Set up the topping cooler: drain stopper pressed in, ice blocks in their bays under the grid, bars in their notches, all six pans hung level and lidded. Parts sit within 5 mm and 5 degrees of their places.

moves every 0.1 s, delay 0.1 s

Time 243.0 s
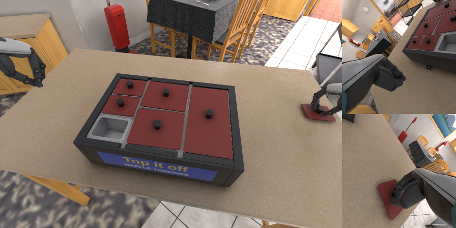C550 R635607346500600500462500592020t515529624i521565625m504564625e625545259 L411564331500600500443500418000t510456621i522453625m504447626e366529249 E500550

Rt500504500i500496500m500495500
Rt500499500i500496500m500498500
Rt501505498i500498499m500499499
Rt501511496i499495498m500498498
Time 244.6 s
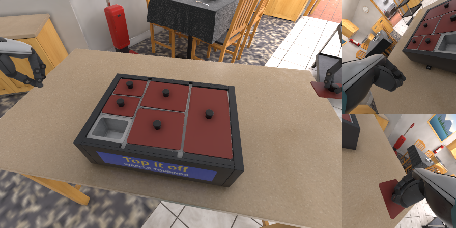C550 R620576343500600500462500593011t516534623i521561625m504559625e630534250 L411564331500600500443500418000t510456621i522453625m504447626e366529249 E500550

R449489489
R447492489e501496497
R447494489t500511496e499494503
R447495489499501501500
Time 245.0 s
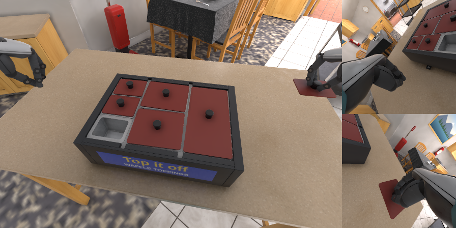C550 R601572339501600500462500593011t516534623i521561625m504559625e630533249 L411564331500600500443500418000t510456621i522453625m504447626e366529249 E500550

R447495489
R447495489
R447495489
R447494490
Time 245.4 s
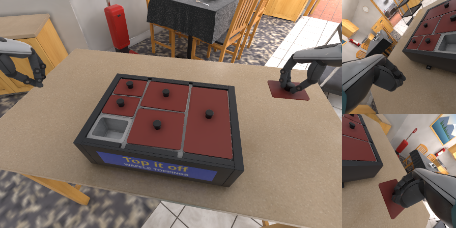C550 R575570334500600500463500593011t515534623i521561625m504559625e628532256 L411564331500600500443500418000t510456621i522453625m504447626e366529249 E500550

R447494489e487493526
R447495489e484490528
R447495489e479492532
R447494489500501501500
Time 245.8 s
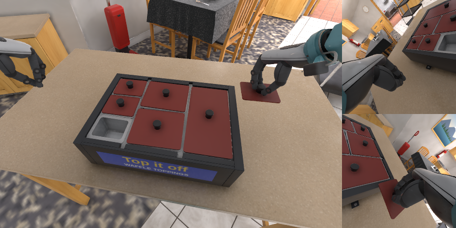C550 R555567330500600500463500593011t515534623i521561625m504559625e623529264 L411564331500600500443500418000t510456621i522453625m504447626e366529249 E500550

R447494489
R448494489
R448495489500500500500
R447495489e458487532
